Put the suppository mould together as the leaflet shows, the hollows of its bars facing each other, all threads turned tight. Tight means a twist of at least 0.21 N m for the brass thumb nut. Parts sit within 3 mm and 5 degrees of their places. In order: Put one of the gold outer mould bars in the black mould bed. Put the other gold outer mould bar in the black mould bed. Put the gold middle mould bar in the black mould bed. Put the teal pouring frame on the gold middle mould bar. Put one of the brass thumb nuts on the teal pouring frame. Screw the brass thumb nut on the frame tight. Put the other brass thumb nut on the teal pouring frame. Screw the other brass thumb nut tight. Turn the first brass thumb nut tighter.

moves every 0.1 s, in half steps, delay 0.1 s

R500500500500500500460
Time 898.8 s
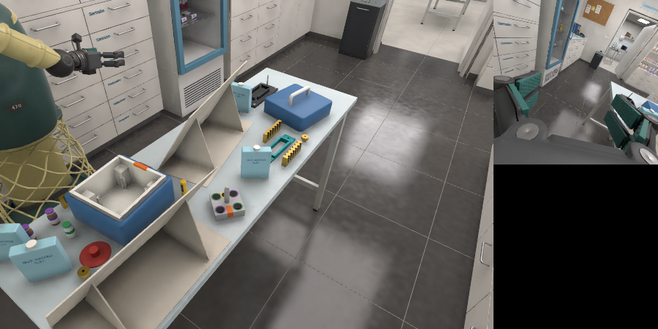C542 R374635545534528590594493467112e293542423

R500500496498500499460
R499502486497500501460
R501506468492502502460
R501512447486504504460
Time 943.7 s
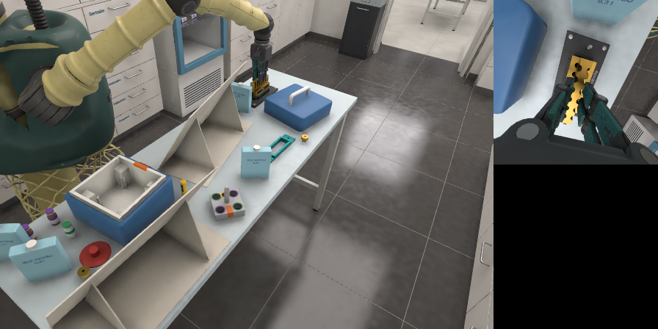C542 R520671588500600500417500556018e453566499

hold
R499506502
R499516502
R500520500
R498518499
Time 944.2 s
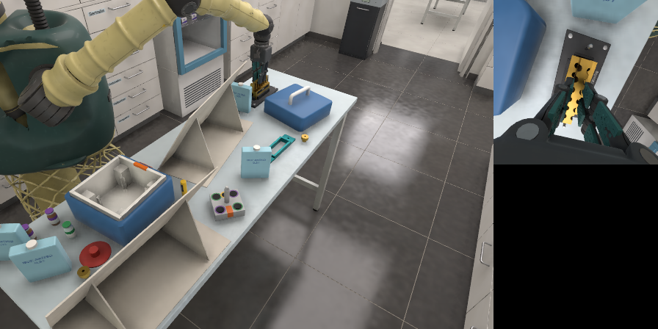C542 R520673588500600500417500556018e454567499

R498514499
R498510499
R500502500
R500498500
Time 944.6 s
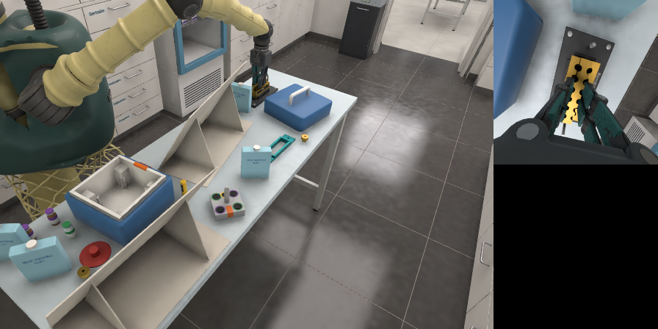C542 R520677588500600500417500556018e455568500

R500496500
hold
R498496499
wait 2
R498500499500500500540
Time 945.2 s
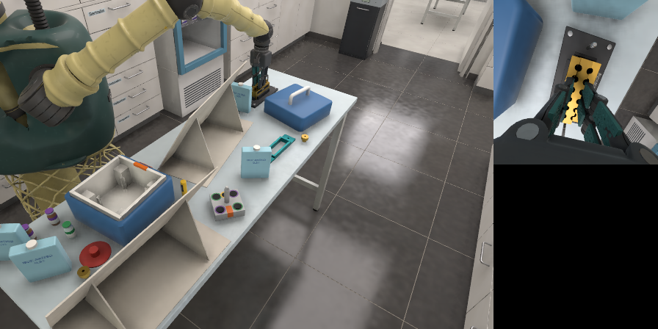C542 R520678588500600500417500556018e455569500

R498500499500500500540
R500500500500500500538
hold
hold
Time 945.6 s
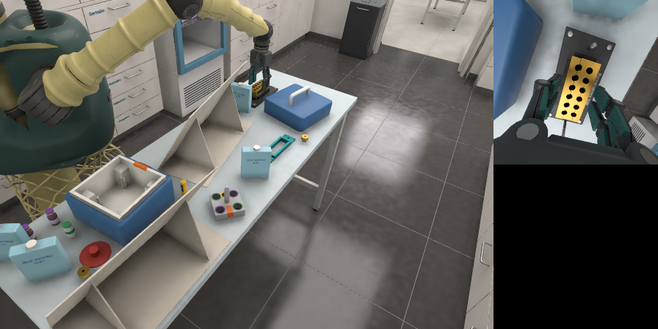C542 R520678588500600500417500556061e455569500

hold
R497496501
R497486501
R501470498502500497500
R505452491504500493500
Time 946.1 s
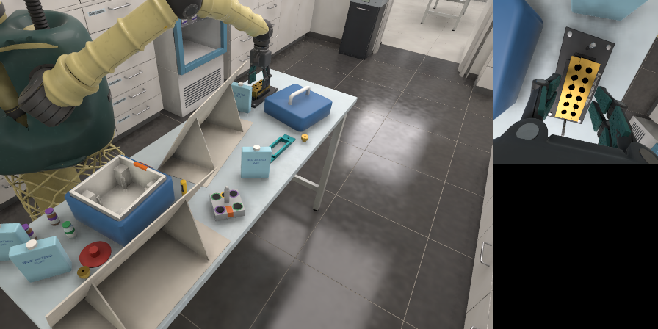C542 R519677588500600500417500556062e454568500

R511444478508500486500e481458458
R519446465513502478500
R526456448517502471500
R533464433517502468500
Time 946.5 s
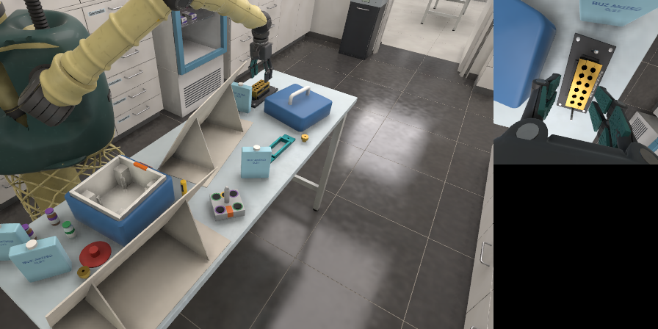C542 R522666583511599506418505557062e450559492

R536470424517502468500
R538474416514500469500e458450438
R539478407511502469500e457454447
R538482404508502470500e456456465
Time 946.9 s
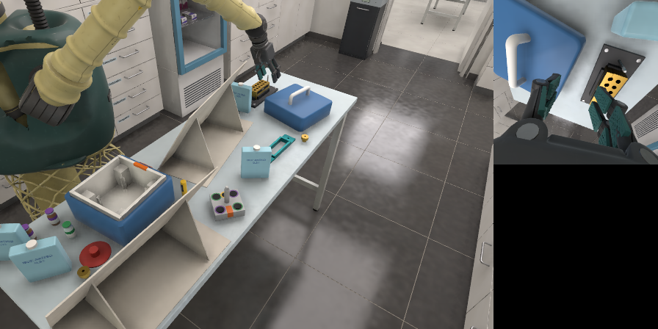C542 R530660567534592518421518559062e441547478

R534488404503502476500e459462476
R527494400499504483500e467470478
R519502397497504489500
R511508395495504497500
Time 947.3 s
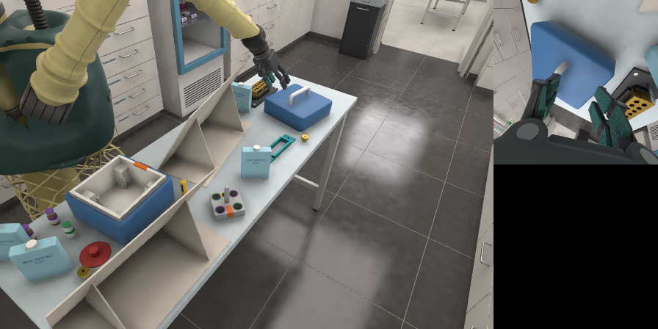C542 R537657546550584520426529561062e433539470

R501514396491504507500
R498516394488504516500
R494522396487504522500
R493524398485502529500e523544398
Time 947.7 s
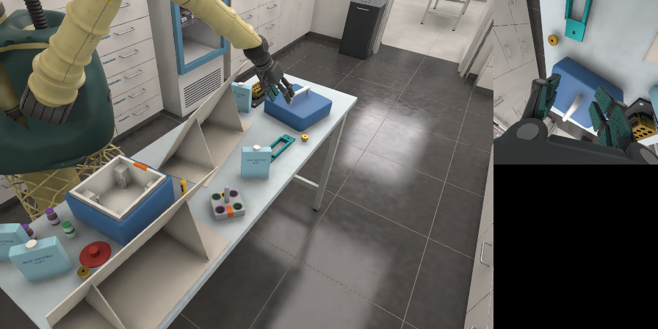C542 R538659523547587515427530561062e432539456

R491526402487502534500
R491530406489502535500
R491532420491502534500
R492532439493502531500
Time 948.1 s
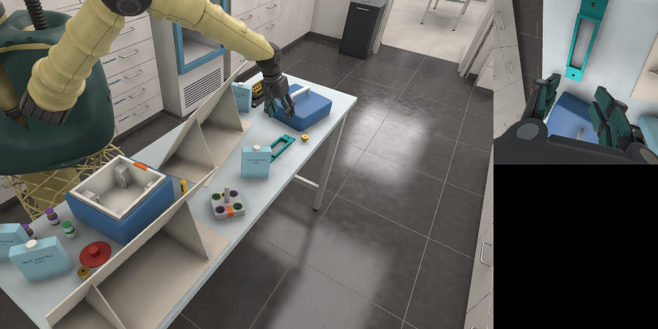C542 R537665501527596506422518560062e437549436

R493532454494500526500
R494532466494500522500
R496536479496500519500
R496544486496500514500e529534498
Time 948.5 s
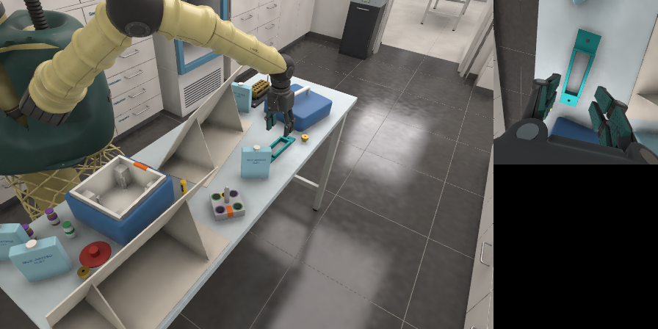C542 R535672490508600502420505560062e443557431

R498540492498500508500
R499528497
R497516501
R499508502
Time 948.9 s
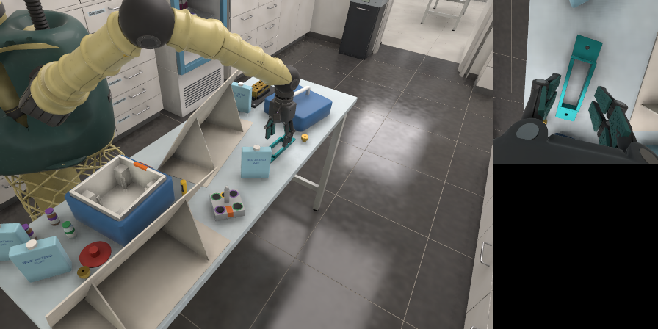C542 R535680488500600500420500560062e447562431

hold
R500502500
hold
hold
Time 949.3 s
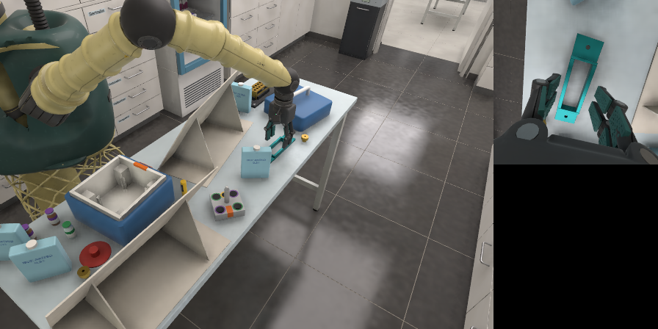C542 R535682488500600500420500560062e448563431

R499498502
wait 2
R500508500
R500520500
R500530500
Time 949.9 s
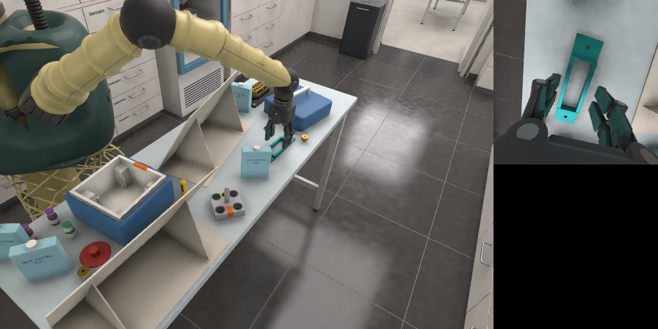C542 R535682488501600500420500560062e448563431

R502532501
R500526500
R500518500
R500510500
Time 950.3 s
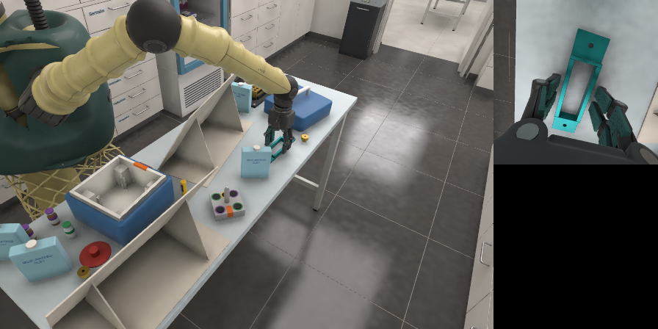C542 R535689488500600500420500560062e450566432

hold
hold
hold
R499498502500500500460
R499498502500500500460
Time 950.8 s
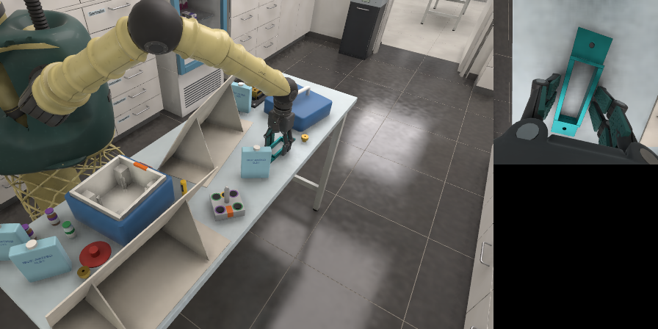C542 R535690488501600500420500560062e451566432

R499500502500500500460
R498500499500500500460
R500500500500500500490
R500500500500500500490
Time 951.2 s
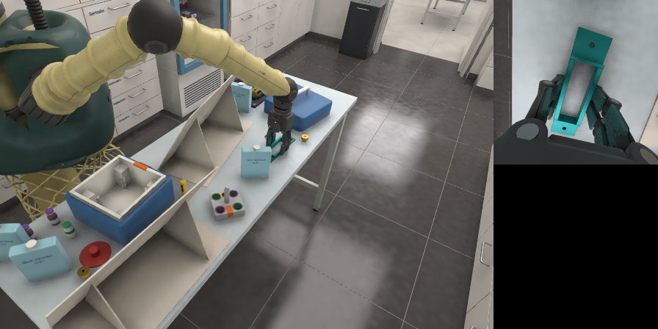C542 R535690488500600500420500560049e451566432

R499494502500500500490
R499486502
R499470502
R498452503e486486489
R495436516
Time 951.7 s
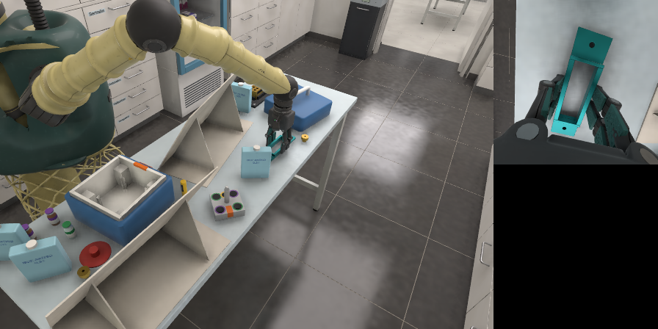C542 R535687488501600500420500560049e449565432

R492428533
R487424553
R482428570499498502500
R479434583
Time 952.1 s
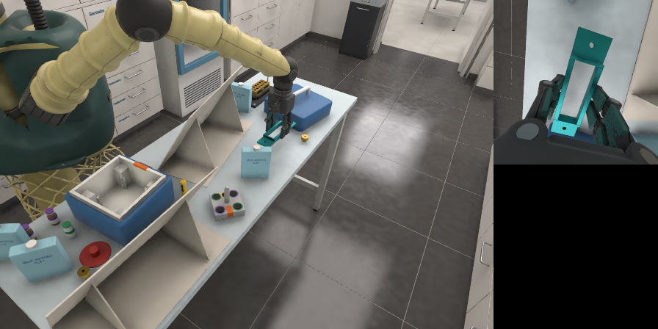C542 R533673494501600500420500560049e445558434

R477442589500498500500e491474546
R479446594e495478548
R481452595500498500500
R483462599
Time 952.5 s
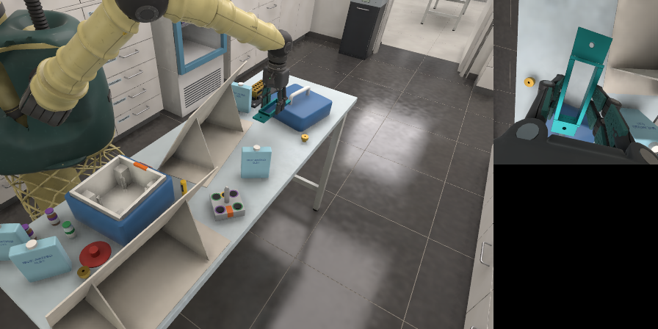C542 R529659513501600500419501559049e443552445

R485474603500498500500
R490484608e512502570
R492492607500498500500
R493498605
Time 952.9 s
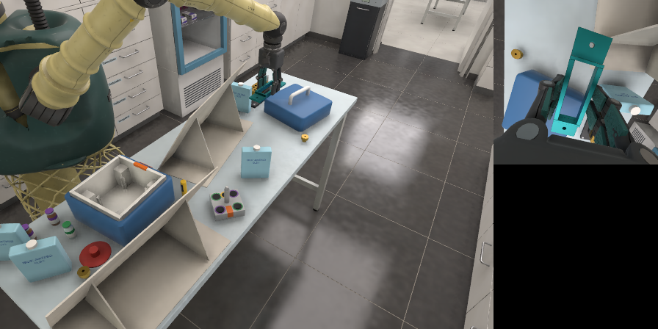C542 R526653536501600499418501558049e444550460

R493498610
R492500607501498498500
R494500604e511520572
R493502594500498500500
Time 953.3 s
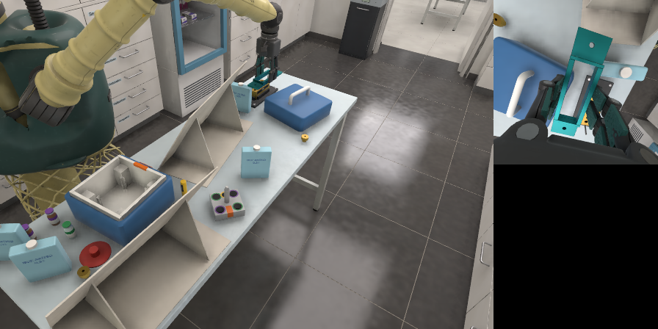C542 R524653559500600499418501557049e446552478

R493504579
R491506562
R489512549
R492516542
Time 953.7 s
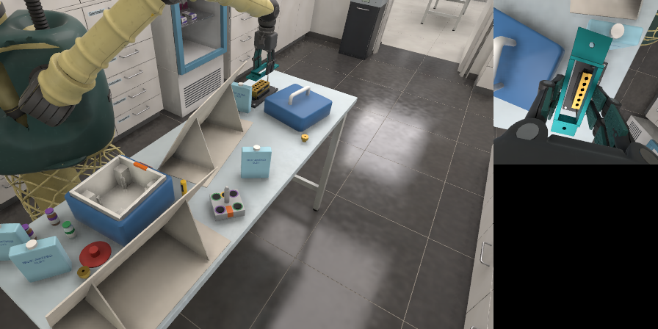C542 R522654577500600498417501556049e448556492

R494518534
R494516526
R492516521
R493518517
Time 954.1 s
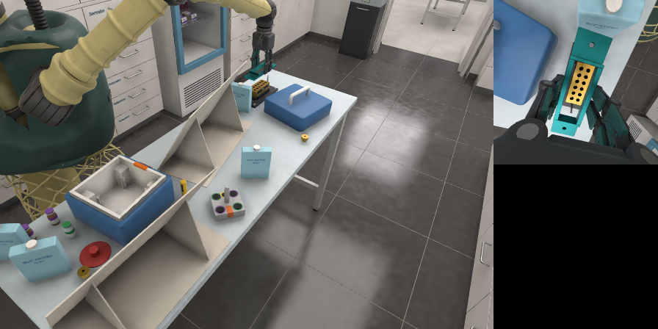C542 R521658584500600499417501556049e448559498

R495520513
R497524510
R498530508
R499532506
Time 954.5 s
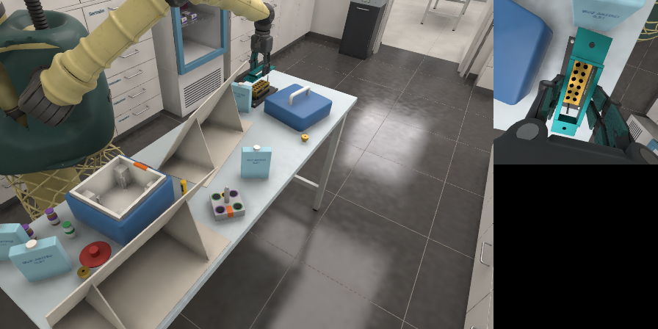C542 R520663587500600499417501556049e449561501

R501526503e509512496
R500518500
R499512497
R500506500
